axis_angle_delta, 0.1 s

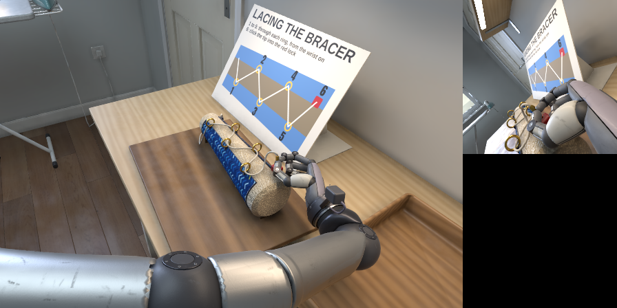R 575 -215 121, -33 94 4, 94 33 1, 0, tips 15 35 90, 15 48 92, 5 38 52, -8 36 47. Base. Camera 210 -491 509, 52 57 -63, 74 -67 1

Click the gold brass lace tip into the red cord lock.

position: 0.0 -0.1 -0.3; rotation: -0.55 0.79 -0.27 0.3; gripper: 0.0; thumb: 0.2 1.4 -1.0; index: 0.3 -1.3 -0.9; middle: 0.0 0.0 0.0; ring: 0.0 0.0 0.0
base: 0.0 0.0 0.0
